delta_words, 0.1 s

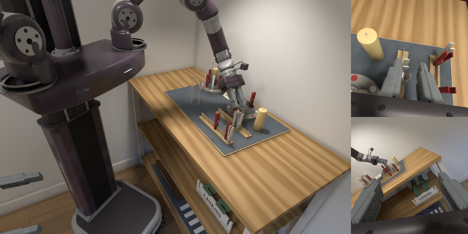R -279 389 245, 93 7 36, 31 38 -87, 94. L 278 454 750, 29 71 -64, -91 -1 -42, 27. Base. Camera 1408, 1 57 82, 100 -2 0

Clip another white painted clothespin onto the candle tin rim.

R right 1 L down 15 tipaway 1 cw 1 B500500500
